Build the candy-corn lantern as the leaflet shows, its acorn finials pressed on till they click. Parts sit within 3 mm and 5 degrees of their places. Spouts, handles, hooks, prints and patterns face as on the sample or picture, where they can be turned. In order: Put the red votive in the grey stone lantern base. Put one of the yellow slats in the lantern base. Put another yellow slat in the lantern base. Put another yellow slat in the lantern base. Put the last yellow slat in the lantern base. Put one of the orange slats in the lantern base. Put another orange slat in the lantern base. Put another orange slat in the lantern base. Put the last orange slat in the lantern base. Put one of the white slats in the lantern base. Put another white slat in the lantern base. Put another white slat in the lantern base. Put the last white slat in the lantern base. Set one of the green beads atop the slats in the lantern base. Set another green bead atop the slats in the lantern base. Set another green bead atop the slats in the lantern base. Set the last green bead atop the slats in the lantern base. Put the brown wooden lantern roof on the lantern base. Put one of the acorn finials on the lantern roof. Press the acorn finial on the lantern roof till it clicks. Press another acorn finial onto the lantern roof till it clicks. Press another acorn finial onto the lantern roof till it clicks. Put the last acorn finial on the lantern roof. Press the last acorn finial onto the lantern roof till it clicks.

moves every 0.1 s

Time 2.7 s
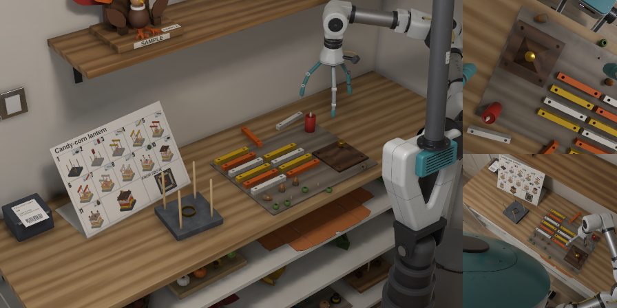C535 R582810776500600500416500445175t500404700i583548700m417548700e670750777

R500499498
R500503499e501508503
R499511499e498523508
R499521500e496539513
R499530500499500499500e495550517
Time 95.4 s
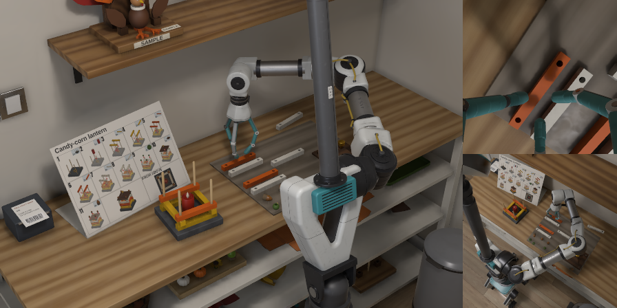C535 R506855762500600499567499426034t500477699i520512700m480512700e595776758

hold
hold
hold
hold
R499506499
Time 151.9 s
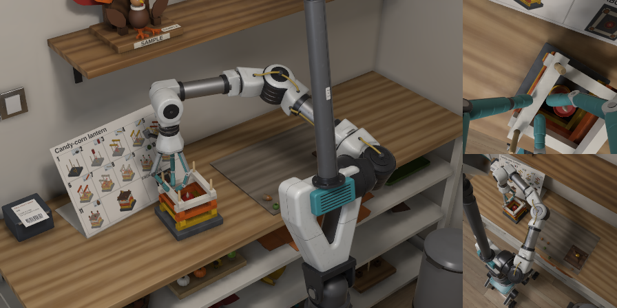C535 R454833684500600500585500552020t500483698i514508698m486508698e534766723

R530456506500493500500t500496502i505503502m496503502e525477512
R549462511500491500500
R564474514500490500500m495503502
R573485517500489499500
R577496518499489499500
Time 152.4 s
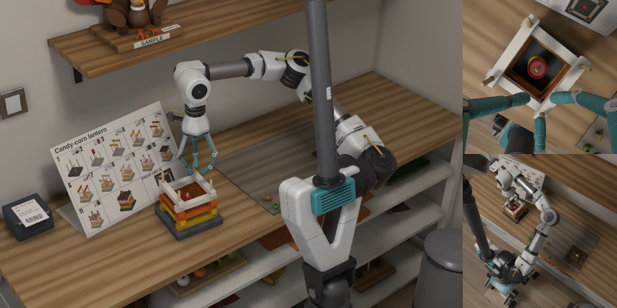C535 R473820688499600500578500562030t500479700i519511699m482511699e550758733

R578504517499489499500
R577512517500489499500e562511539
R576518517500488499500e563514535
R574524516500488499500
R572529515500489499500
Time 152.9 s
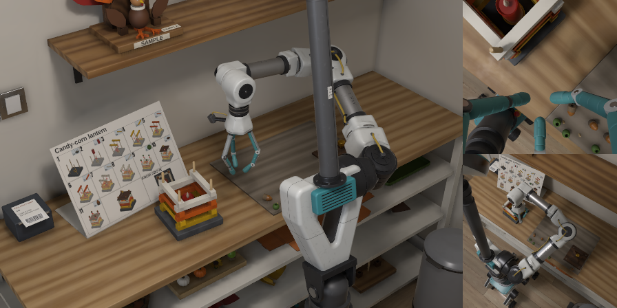C535 R508826697499600500566501575030t500479700i519511699m482511699e575762749

R570534514500489498500
R567538514500489498500
R565541514500489499500e564534518
R563544513500489499500e566535514
R556547511500489499500e560536510
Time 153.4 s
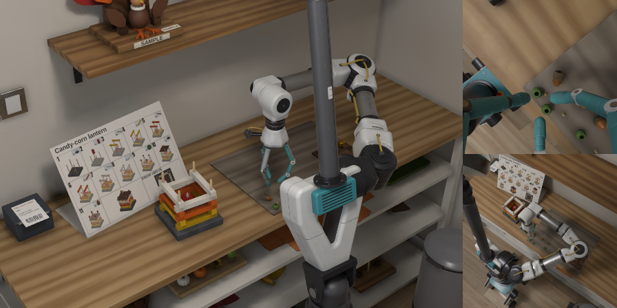C535 R535843703499600500554500584030t500479700i519511699m482511699e601775758

R544547508500490499500e549536507
R530543505500492499500e535530504
R517535502500494499500
R508525500
R503514499
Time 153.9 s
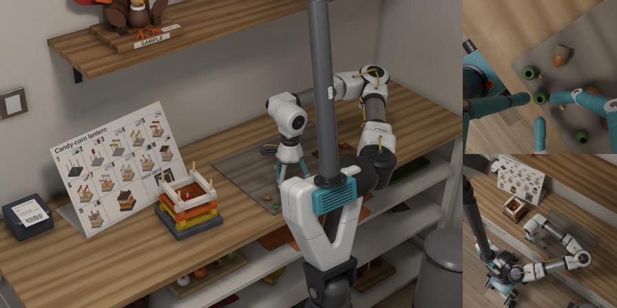C535 R545858705500600500545500589030t500479700i519511699m482511699e614786760

hold
hold
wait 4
R499499498
hold
hold
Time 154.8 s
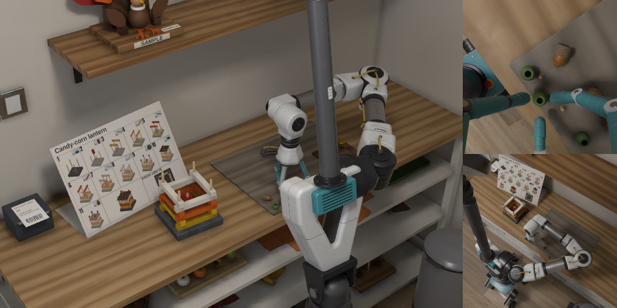C535 R545859705500600500545500589030t500479700i519511699m482511699e614787760

R499499499
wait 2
R499505499
R500512499501499500500
R500517499
R500516498
